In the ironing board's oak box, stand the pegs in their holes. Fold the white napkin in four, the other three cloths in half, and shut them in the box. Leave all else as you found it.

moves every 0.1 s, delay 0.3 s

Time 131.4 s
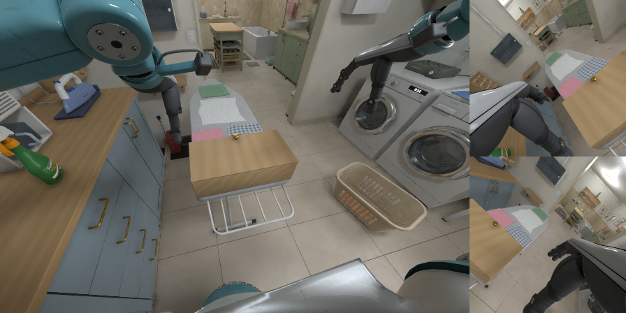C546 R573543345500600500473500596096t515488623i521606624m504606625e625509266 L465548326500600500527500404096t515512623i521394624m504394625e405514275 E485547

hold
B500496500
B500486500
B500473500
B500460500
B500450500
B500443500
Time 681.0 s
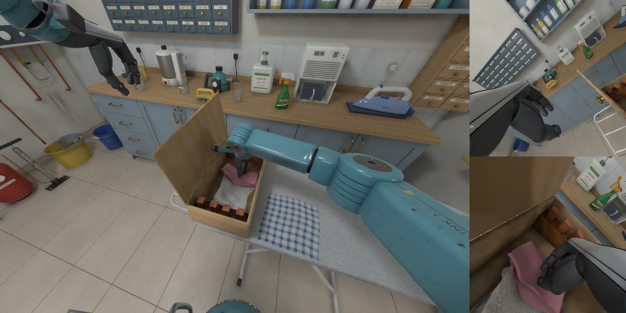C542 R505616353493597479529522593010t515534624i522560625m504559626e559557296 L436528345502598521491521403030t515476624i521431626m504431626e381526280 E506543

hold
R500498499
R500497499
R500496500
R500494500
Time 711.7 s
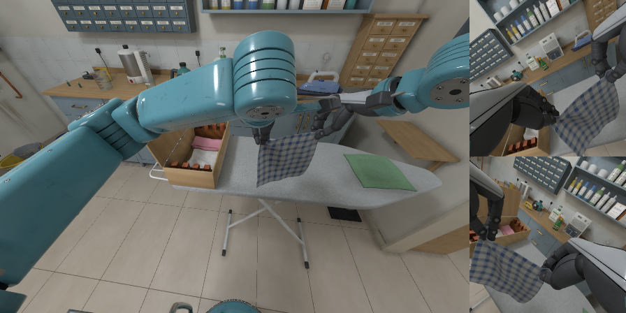C542 R553554332478597507485490598000t515544623i521555625m504552625e624520259 L516554327519597513515511402000t515455624i527452625m504452625e444536309 E506543

hold
hold
hold
hold
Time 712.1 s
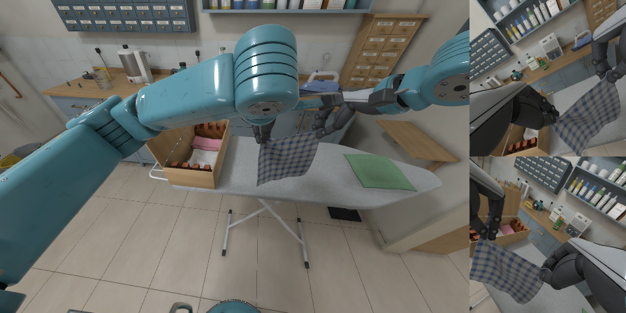C542 R553554332478597507485490598000t515544623i521555625m504552625e624520259 L516554327519597513515511402000t515455624i527452625m504452625e444536309 E506543

hold
hold
hold
hold
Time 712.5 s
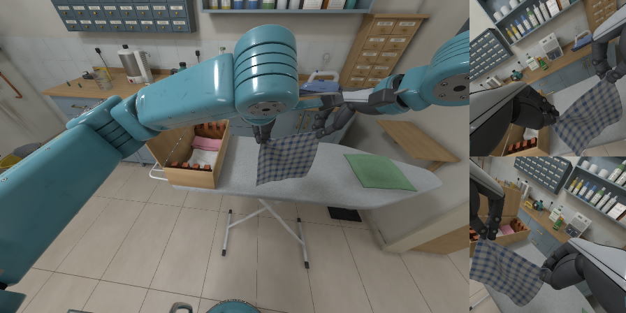C542 R553554332478597507485490598000t515544623i521555625m504552625e624520259 L516554327519597513515511402000t515455624i527452625m504452625e444536309 E506543

hold
B501499502
B504495510
R500500501 L500500500 B507489521
B511482532
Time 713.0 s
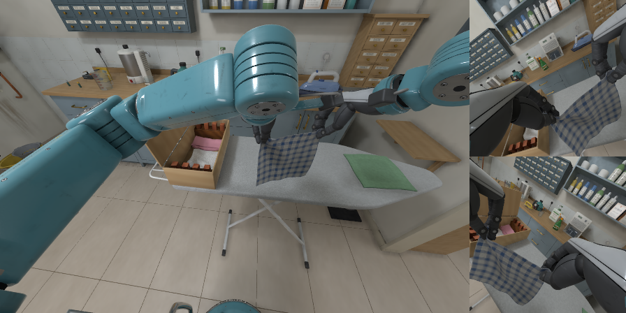C542 R553554332478597507485490598000t515544623i521555625m504552625e624520259 L516554327519597513515511402000t515455624i527452625m504452625e444536309 E506543

B515476543
B519471553
B521468561
B524465567
